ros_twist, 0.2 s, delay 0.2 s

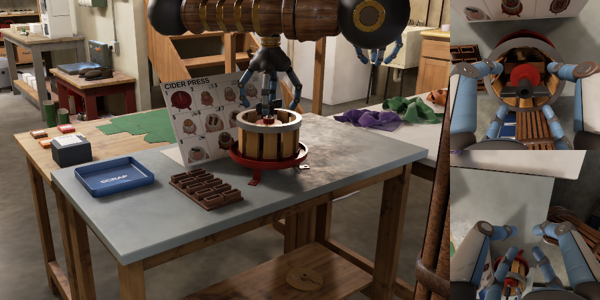R 497 -415 330, 0 0 -100, -71 70 0, 50, tips 0 -35 179, 35 0 179, 0 35 179, -35 0 179. L 590 6 227, 0 0 -100, 61 -79 0, 124, tips 0 72 179, 71 0 179, 0 -71 179, -72 0 179. Camera -432 1005 605, 73 -58 -35, -63 -78 -1

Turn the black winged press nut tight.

right_twist: {linear: {x: 0.002, y: -0.002, z: -0.002}, angular: {x: 0.00, y: 0.00, z: 0.00}}
right_gripper: {position: 0.050}
right_thumb: {thumb_x: 0.000, thumb_y: 0.000, thumb_z: 0.000}
right_index: {index_x: 0.000, index_y: 0.000, index_z: 0.000}
right_middle: {middle_x: 0.000, middle_y: 0.000, middle_z: 0.000}
right_ring: {ring_x: 0.000, ring_y: 0.000, ring_z: 0.000}
left_twist: {linear: {x: -0.037, y: 0.049, z: 0.005}, angular: {x: 0.00, y: 0.00, z: 0.00}}
left_gripper: {position: 0.135}
left_thumb: {thumb_x: 0.000, thumb_y: 0.000, thumb_z: 0.000}
left_index: {index_x: 0.000, index_y: 0.000, index_z: 0.000}
left_middle: {middle_x: 0.000, middle_y: 0.000, middle_z: 0.000}
left_ring: {ring_x: 0.000, ring_y: 0.000, ring_z: 0.000}
